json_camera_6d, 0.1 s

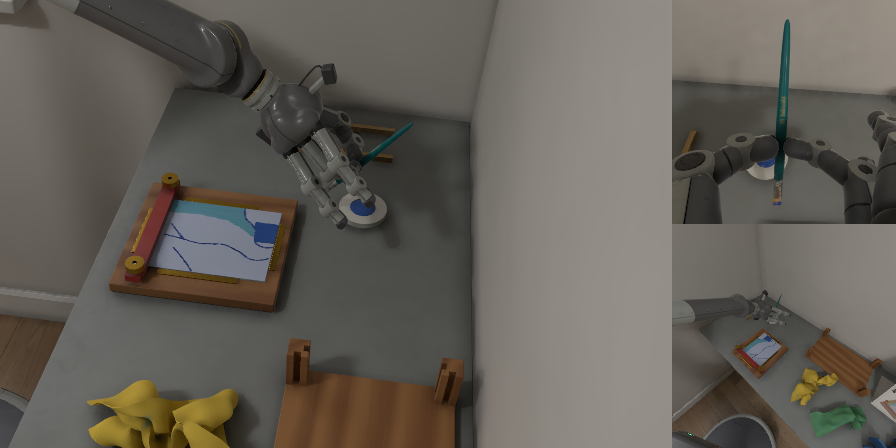R 34 -90 1226, 75 55 37, -12 66 -74, 4, tips 0 -18 158, 30 100 174, 0 10 160, -30 100 174. Base. Camera 905, 6 -72 -69
{"arm": {"position": [0.034, -0.090, 1.226], "rotation": [0.653, -0.511, -0.558, -0.116, 0.661, -0.741], "gripper": 0.004, "thumb": [0.000, -0.018, 0.158], "index": [0.030, 0.100, 0.174], "middle": [0.000, 0.010, 0.160], "ring": [-0.030, 0.100, 0.174]}, "base": [0.000, 0.000, 0.000]}

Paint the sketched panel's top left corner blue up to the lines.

{"arm": {"position": [-0.017, -0.084, 1.215], "rotation": [0.657, -0.509, -0.557, -0.121, 0.658, -0.744], "gripper": 0.000, "thumb": [0.000, -0.015, 0.156], "index": [0.030, 0.100, 0.174], "middle": [0.000, 0.005, 0.158], "ring": [-0.030, 0.100, 0.174]}, "base": [0.000, 0.000, 0.000]}
